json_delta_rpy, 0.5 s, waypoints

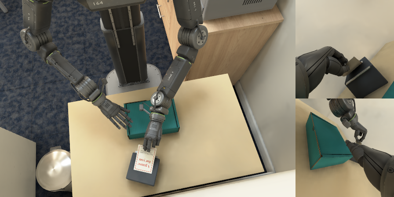R 398 -86 80, 17 15 -97, 73 64 23, 25, tips 47 87 63, 23 120 82, 4 129 86, -14 121 82, -33 101 74. L 574 18 124, 63 -28 -72, -66 29 -69, 0, tips 13 -35 103, 20 -44 105, 4 -43 104, -8 -34 48, -18 -34 43. Base. Camera 753 21 1051, -39 4 -92, 17 98 -3

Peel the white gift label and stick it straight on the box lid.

{"right": {"position": {"x": 0.6, "y": -0.3, "z": -0.4}, "grip": 0.30, "thumb": {"thumb_x": 0.1, "thumb_y": 0.3, "thumb_z": 0.1}, "index": {"index_x": 0.1, "index_y": 0.0, "index_z": 0.0}, "middle": {"middle_x": 0.0, "middle_y": -0.5, "middle_z": -0.4}, "ring": {"ring_x": -0.4, "ring_y": 0.0, "ring_z": 0.3}, "little": {"little_x": -0.4, "little_y": 1.8, "little_z": -2.8}}, "left": {"position": {"x": -65.4, "y": 16.8, "z": 65.8}, "rotation": {"roll": -1.1, "pitch": -3.4, "yaw": 9.1}, "thumb": {"thumb_x": 0.0, "thumb_y": -10.0, "thumb_z": -3.0}, "index": {"index_x": -1.6, "index_y": 5.5, "index_z": -2.0}, "middle": {"middle_x": 0.0, "middle_y": 5.0, "middle_z": -2.0}, "ring": {"ring_x": 0.0, "ring_y": -1.1, "ring_z": -1.1}, "little": {"little_x": 0.0, "little_y": -1.1, "little_z": -1.1}}}
